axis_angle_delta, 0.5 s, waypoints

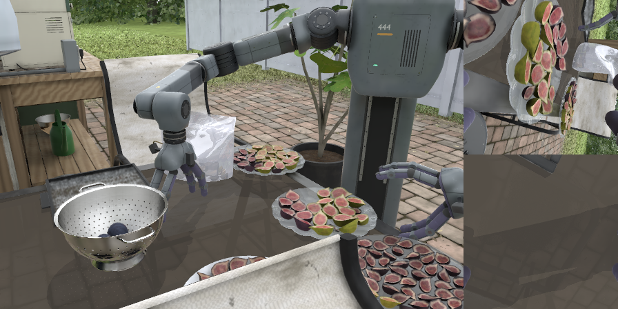R 580 -556 31, 1 0 -100, -95 31 -1, 151, tips 22 -88 176, 22 87 176, -22 88 176, -22 -88 176. L 539 2 87, -19 -89 -43, -10 -41 90, 145, tips 22 82 176, 22 -82 176, -22 -81 176, -22 82 176. Camera 1460 -146 547, -89 -26 -37, -28 96 0

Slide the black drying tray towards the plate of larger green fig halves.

right position: 3.1 -0.1 -0.8; rotation: 0.09 0.08 0.99 1.7; thumb: 0.0 0.0 0.0; index: 0.0 0.1 -0.1; middle: 0.0 0.0 -0.1; ring: 0.0 0.0 -0.1
left position: 0.0 0.2 -0.8; rotation: 0.06 0.96 0.28 0.2; gripper: 15.1; thumb: 0.0 0.0 0.0; index: 0.0 -1.3 -0.4; middle: 0.0 -1.5 -0.6; ring: 0.0 0.0 0.1
